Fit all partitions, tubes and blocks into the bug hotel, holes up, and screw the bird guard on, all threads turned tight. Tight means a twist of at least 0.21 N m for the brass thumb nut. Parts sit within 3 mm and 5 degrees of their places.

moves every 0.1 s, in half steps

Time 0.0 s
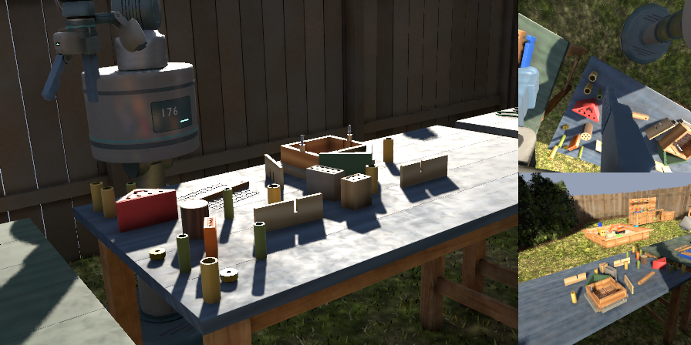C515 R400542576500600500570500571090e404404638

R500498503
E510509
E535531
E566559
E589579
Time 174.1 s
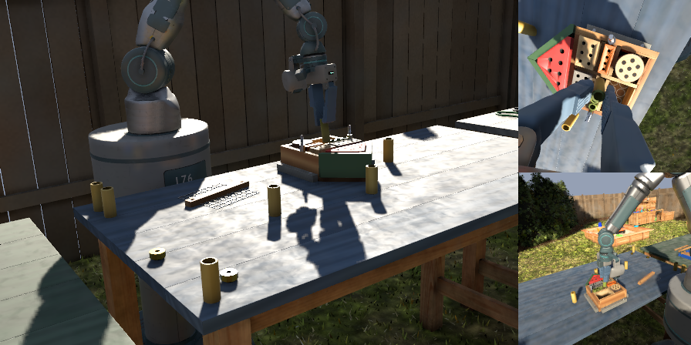C515 R538573630507599489445513583020e468440643

hold
R498496499
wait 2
R499500502
R501502503
R501502503
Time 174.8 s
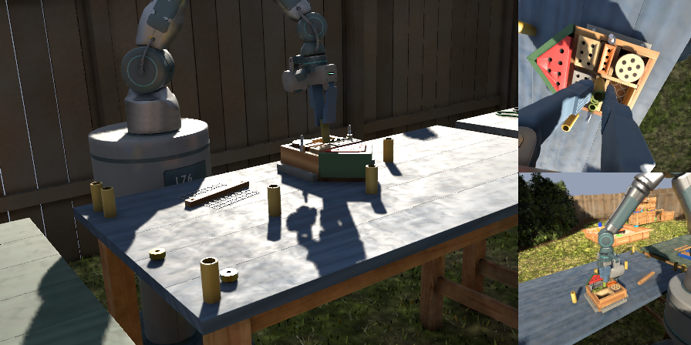C515 R539574630507599489445513583020e468440643

R502502501
R500504500
R499506502
R496504502
R495502504
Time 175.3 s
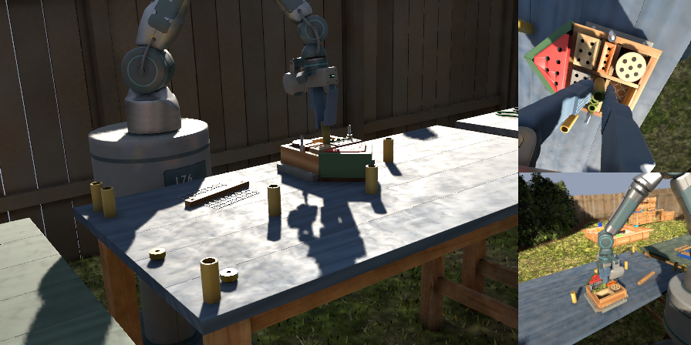C515 R539575631507599489445513583020e469441643

hold
R497500501
R498500499503500502500
R499500497507500504500
R501500496510500507500
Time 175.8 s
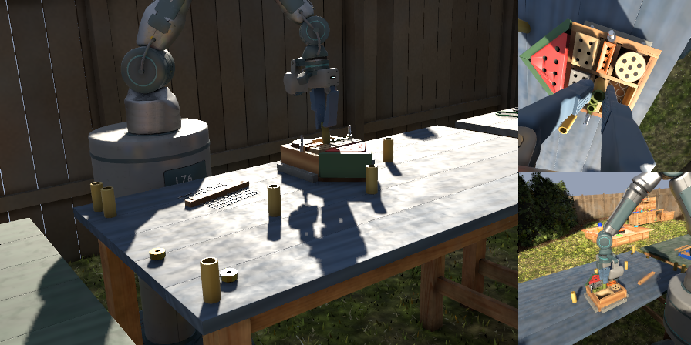C515 R539576631505600492445509583020e470441643

R499500494510500507500
R499500497510500507500
R499500497508500506500
R499500497508500506500
R499502497509500504500
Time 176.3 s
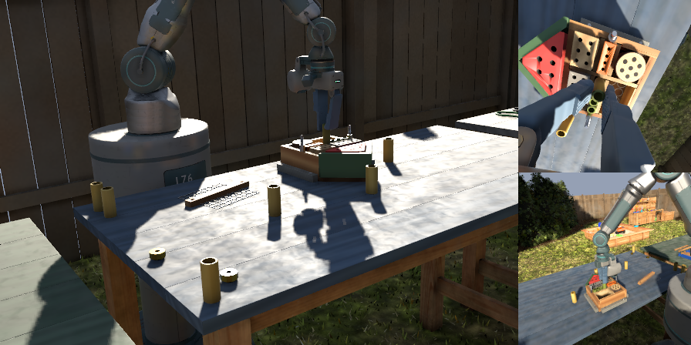C515 R540577630499600500445499583020e473443640

R499504497
R497506498
R498504499
R498504499
R498506499
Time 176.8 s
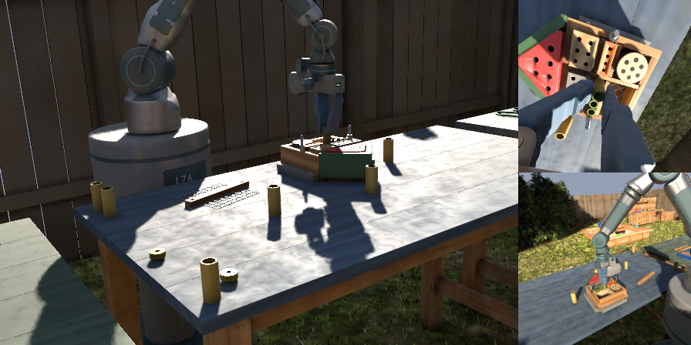C515 R540579629499600502445498583020e475444639

R498506499
R497506501
R497506501
R496508499
R497508501
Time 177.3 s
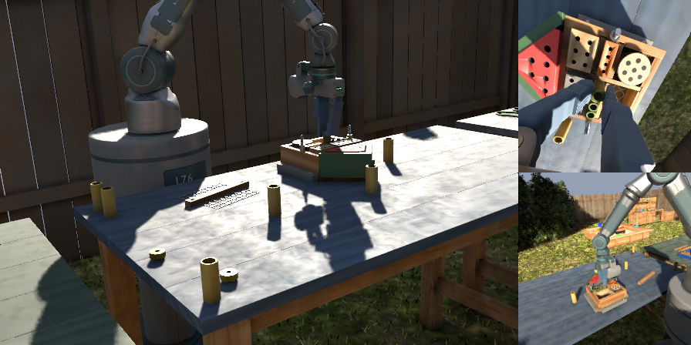C515 R540581629499600502445498583020e476445638

R497508501
R497506501
R498506499
R498506499
R497508501
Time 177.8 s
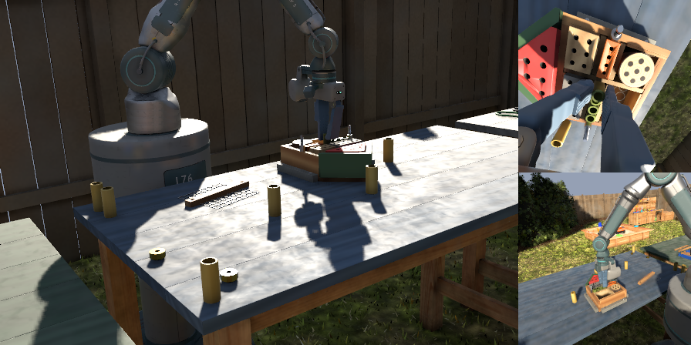C515 R540583629499600502445498583020e478446638

R497508501
hold
hold
hold
R497496501500500500510
R496498502500500500505
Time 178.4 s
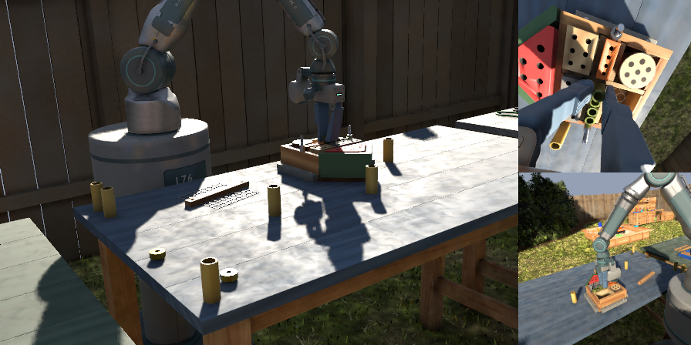C515 R540585629499600502445498583020e479447638

hold
R497498501
hold
hold
hold
hold
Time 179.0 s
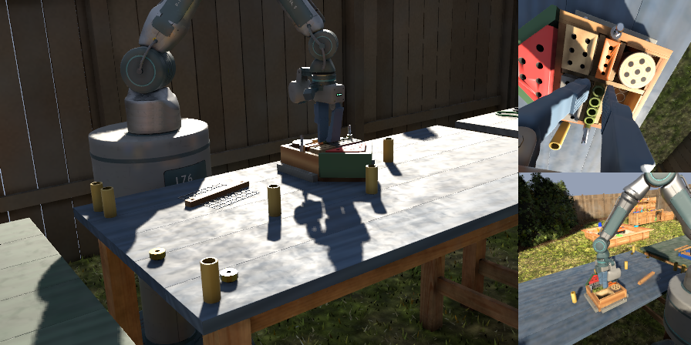C515 R540585629499600502445498583025e479447638

R497476501
R499456502
R509442504
R527446506500500500515
R556454514
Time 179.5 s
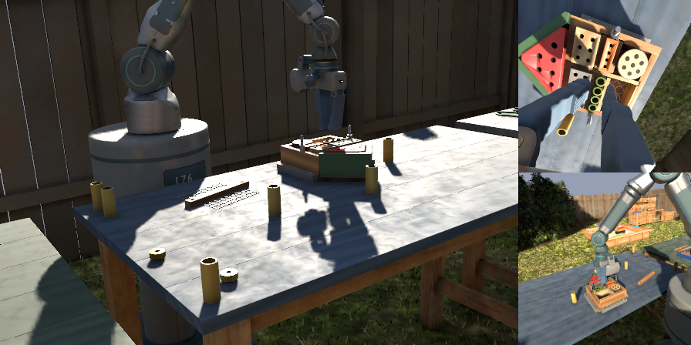C515 R542575630499600502445498583025e475444639

R579466519498500499500
R600478524
R610488526498500499500
R612500527498500499500
R605510527
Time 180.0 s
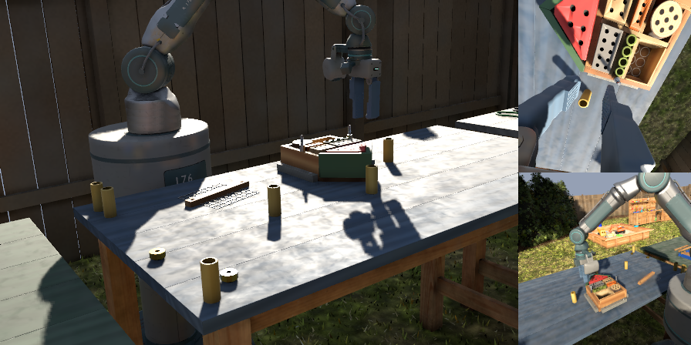C515 R567571636499600501445499583040e488454642

R585518521
R562524515499500497500
R536526507
R518526505
R506520502499500497500
